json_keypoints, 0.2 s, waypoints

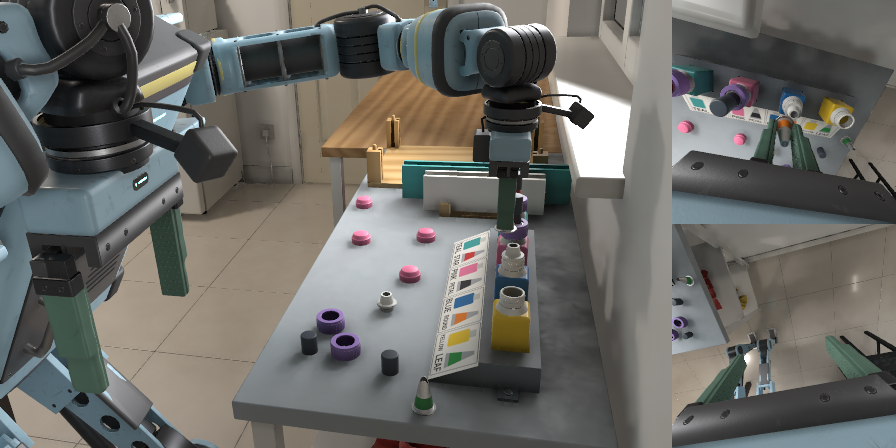R 341 -314 270, 0 0 -100, 0 -100 0, 110. L 600 159 158, -1 -1 -100, -2 -100 1, 20. Base. Camera 581 -666 515, -23 88 -41, 97 23 -5
{"right": {"points": [340.7, -314.3, 390.3, 340.7, -249.3, 270.3, 340.5, -379.3, 270.3]}, "left": {"points": [601.5, 160.0, 278.4, 600.1, 138.5, 158.7, 600.8, 178.9, 158.2]}, "base": [0.0, 0.0, 0.000]}

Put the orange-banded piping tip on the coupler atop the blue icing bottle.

{"right": {"points": [340.3, -313.9, 390.6, 340.4, -248.9, 270.6, 340.2, -378.9, 270.5]}, "left": {"points": [612.6, 147.3, 269.4, 612.1, 129.7, 149.6, 612.7, 162.3, 149.3]}}
